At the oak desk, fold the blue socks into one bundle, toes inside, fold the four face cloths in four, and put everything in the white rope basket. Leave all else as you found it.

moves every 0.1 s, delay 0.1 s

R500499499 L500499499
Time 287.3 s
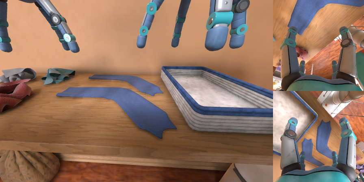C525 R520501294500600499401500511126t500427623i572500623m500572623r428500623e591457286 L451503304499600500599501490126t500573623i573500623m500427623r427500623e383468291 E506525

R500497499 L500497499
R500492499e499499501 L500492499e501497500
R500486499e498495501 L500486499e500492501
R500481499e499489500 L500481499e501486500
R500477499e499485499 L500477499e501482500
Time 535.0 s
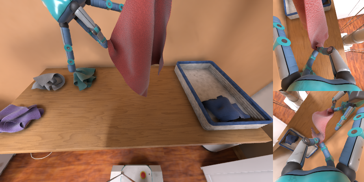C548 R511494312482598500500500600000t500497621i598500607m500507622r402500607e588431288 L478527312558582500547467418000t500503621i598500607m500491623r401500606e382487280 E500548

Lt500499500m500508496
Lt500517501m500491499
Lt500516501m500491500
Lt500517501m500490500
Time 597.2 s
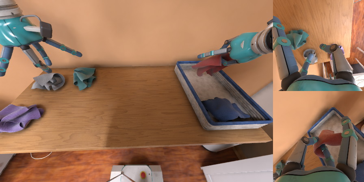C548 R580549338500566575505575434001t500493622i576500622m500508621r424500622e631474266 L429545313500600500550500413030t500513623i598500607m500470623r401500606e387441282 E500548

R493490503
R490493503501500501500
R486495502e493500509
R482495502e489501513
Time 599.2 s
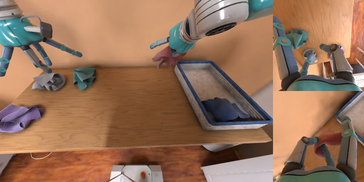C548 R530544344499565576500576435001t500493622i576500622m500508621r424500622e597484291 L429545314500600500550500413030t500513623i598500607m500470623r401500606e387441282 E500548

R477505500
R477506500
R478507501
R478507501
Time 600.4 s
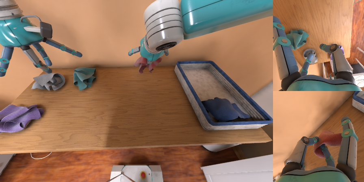C548 R511551345499565576500576435001t500493622i576500622m500508621r424500622e579491294 L429545313500600500550500413030t500513623i598500607m500470623r401500606e387441282 E500548

hold
hold
R500498500
hold
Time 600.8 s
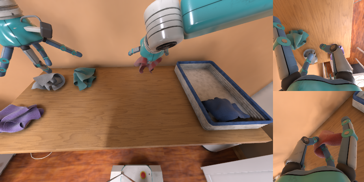C548 R511551345499565576500576435001t500493622i576500622m500508621r424500622e579491294 L429545313500600500550500413030t500513623i598500607m500470623r401500606e387441282 E500548

hold
hold
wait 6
R500498497498500500500
R499498495495500500500
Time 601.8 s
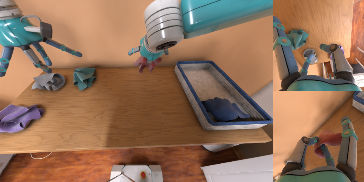C548 R511551345499565576500576435001t500493622i576500622m500508621r424500622e579491294 L429545313500600500550500413030t500513623i598500607m500470623r401500606e387441282 E500548

R499498495491500500500
R499498493489500500500
R500498492486500499500
R499498491485500499500
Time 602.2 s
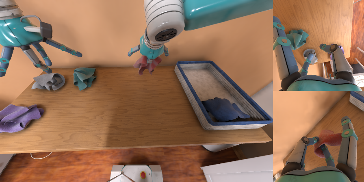C548 R511551342499575566501566425001t500493622i576500622m500508621r424500622e579488295 L429545314500600500550500413030t500513623i598500607m500470623r401500606e387441282 E500548

R499497491484500500500
R498497490484500500500
R499498491484500500500
R499498491484500500500
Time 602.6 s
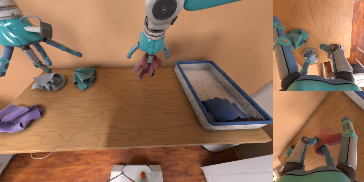C548 R511551339500587549501549413001t500493622i576500622m500508621r424500622e579486295 L429545313500600500550500413030t500513623i598500607m500470623r401500606e387441282 E500548

R499498491484500500500m500490495
R498498491484500499500
R498498491484500500500
R499499491484500500500
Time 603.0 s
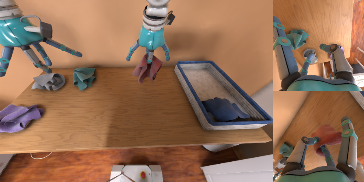C548 R510551334500597526501526403001t500493622i576500622m500508621r424500622e576485296 L429545313500600500550500413030t500513623i598500607m500470623r401500606e387441282 E500548

R499499490484500500500
R499499490485500500500
R499498492486500500500
R499499492487500500500
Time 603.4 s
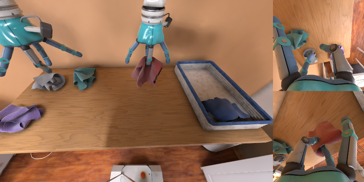C548 R509551330500600500501500400001t500493622i576500622m500508621r424500622e572486296 L429545313500600500550500413030t500513623i598500607m500470623r401500606e387441282 E500548

R499499494490500500500
R500499495493500499500
hold
hold
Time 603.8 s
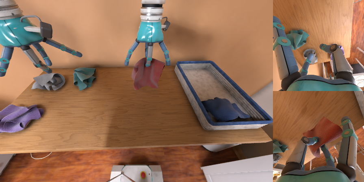C548 R509551327500599486501486401001t500493622i576500622m500508622r424500622e569487296 L429545313500600500550500413030t500513623i598500607m500470623r401500606e387441282 E500548

hold
hold
hold
hold
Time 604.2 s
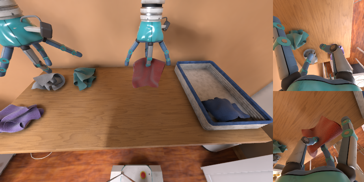C548 R509551327500599486501486401001t500493622i576500622m500508622r424500622e569487296 L429545313500600500550500413030t500513623i598500607m500470623r401500606e387441282 E500548

hold
hold
hold
hold
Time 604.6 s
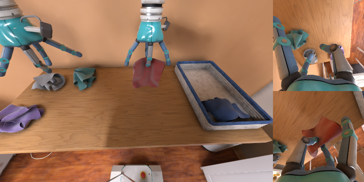C548 R509551327500599486501486401001t500493622i576500622m500508622r424500622e569487296 L429545313500600500550500413030t500513623i598500607m500470623r401500606e387441282 E500548

hold
hold
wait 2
R498498500500503500500
R496499501501506500500
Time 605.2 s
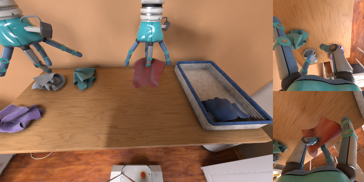C548 R509551327500599486501486401001t500493622i576500622m500508622r424500622e569487296 L429545313500600500550500413030t500513623i598500607m500470623r401500606e387441282 E500548

R494499502502509500500
R492498503502511499500
R491498504502514499500
R490498505503516499500
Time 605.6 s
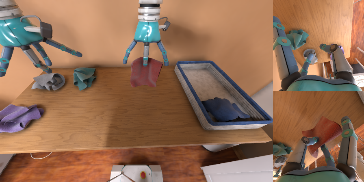C548 R506551329499599488488488401001t500493622i576500622m500508622r424500622e567487296 L429545313500600500550500413030t500513623i598500607m500470623r401500606e387441282 E500548

R490498505503517499500e491497500
R491498504503516499500e491496501
R491498504503516499500
R491499504503516499500
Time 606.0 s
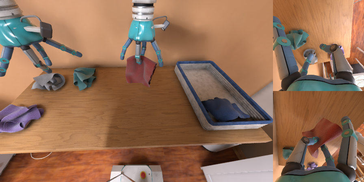C548 R502551331499600492464492407001t500493622i576500622m500508621r424500622e563486296 L429545313500600500550500413030t500513623i598500607m500470623r401500606e387441282 E500548

R491499504503516499500
R492499504503516499500
R492498504503517500500
R492498503503517500500
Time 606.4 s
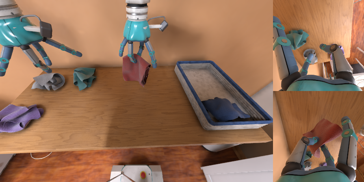C548 R498551334499600497442497418001t500493622i576500622m500508621r424500622e558486295 L429545313500600500550500413030t500513623i598500607m500470623r401500606e387441282 E500548

R493498503502516499500
R493499503501516499500
R493500503501516500500
R493500503500516500500
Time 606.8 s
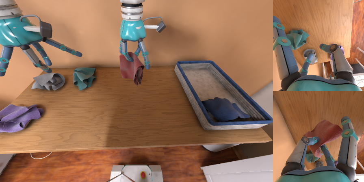C548 R495551336500600500424500435001t500493622i576500622m500508621r424500622e554486295 L429545313500600500550500413030t500513623i598500607m500470623r401500606e387441282 E500548

R494500503500517500500
R494501502500517500500
R494503502500516500500
R495503502500516500500
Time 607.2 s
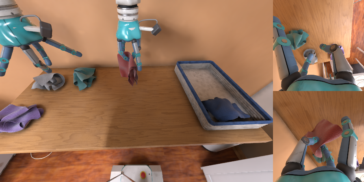C548 R492552337500600500410500457001t500493622i576500622m500508621r424500622e549486294 L429545313500600500550500413030t500513623i598500607m500470623r401500606e387441282 E500548

R495502502500516501500
R495502502501516501500
R495503501501515500500
R497503501500513500500
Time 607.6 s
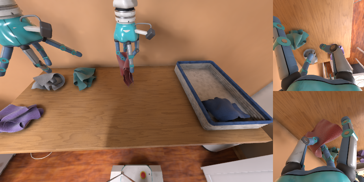C548 R490554339499600500402499480001t500493622i576500622m500508621r424500622e544487292 L429545313500600500550500413030t500513623i598500607m500470623r401500606e387441282 E500548

R497501501500510500500
R498500500500507500500
R499499500500504500500
R500499499
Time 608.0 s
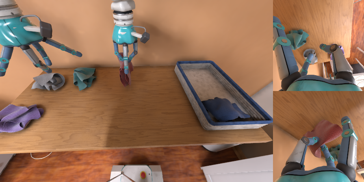C548 R489555339500600500400500496001t500493622i576500622m500508621r424500622e541487291 L429545313500600500550500413030t500513623i598500607m500470623r401500606e387441282 E500548

hold
hold
hold
hold
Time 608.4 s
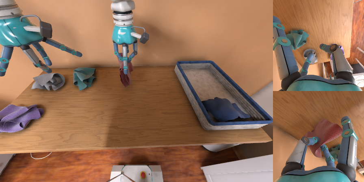C548 R489555339500600500400500497001t500493622i576500622m500508621r424500622e541487291 L429545313500600500550500413030t500513623i598500607m500470623r401500606e387441282 E500548

Ri503500498r497500499
Ri515500491r485500491
Ri519500488r480500487
Ri518500487r482500488
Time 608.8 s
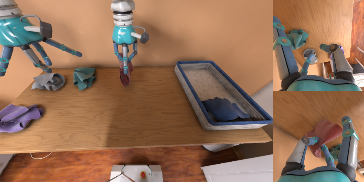C548 R489555339500600500400500497001t500493622i579500620m500508621r421500620e541488291 L429545313500600500550500413030t500513623i598500607m500470623r401500606e387441282 E500548

Ri511500491r488500490
Ri505500495
Ri505500495
hold
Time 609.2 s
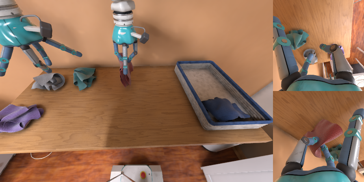C548 R489555339500600500400500497001t500493622i595500610m500508621r403500608e541488291 L429545313500600500550500413030t500513623i598500607m500470623r401500606e387441282 E500548

hold
R501500498
R502502497
R503504496500500501500
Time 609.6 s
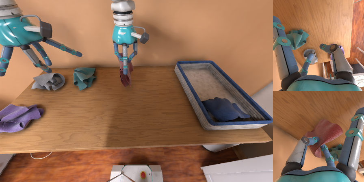C548 R489556339500600500400500497001t500493622i598500607m500508621r403500607e541488291 L429545313500600500550500413030t500513623i598500607m500470623r401500606e387441282 E500548

R504505495
R506506495500500501500e513504502
R506507494500500502500e514504503
R506508494
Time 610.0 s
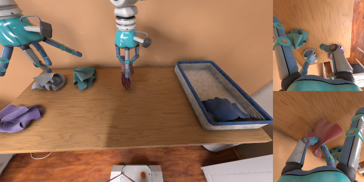C548 R491558338499600500400499497001t500493622i598500607m500508621r403500607e545490291 L429545313500600500550500413030t500513623i598500607m500470623r401500606e387441282 E500548

R507508493500500501500
R507507493500500502500
R507507493500500502500
R507506494500500502500
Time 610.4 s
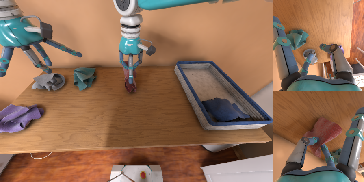C548 R494563335495600500400495497001t500493622i598500607m500508621r403500607e553494292 L429545313500600500550500413030t500513623i598500607m500470623r401500606e387441283 E500548

R507506493
R507506493500500502500
R507507493
R508507493500500502500
